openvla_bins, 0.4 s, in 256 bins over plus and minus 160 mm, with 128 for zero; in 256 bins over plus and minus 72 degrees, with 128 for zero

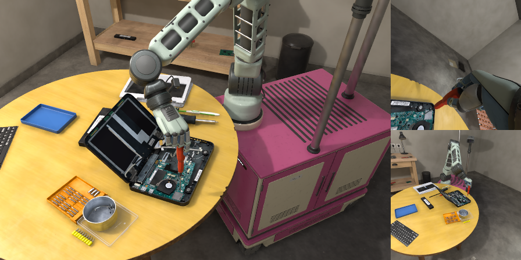R -42 45 837, 3 83 55, 63 42 -66, 3, tips 15 33 104, 16 62 108, 5 34 56, -8 32 49, -18 32 45. Camera 1523, 0 -75 -66

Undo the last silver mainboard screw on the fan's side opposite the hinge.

126 129 127 128 104 107 0 128 128 128 128 128 128 128 128 124 128 128 128 128 128 128
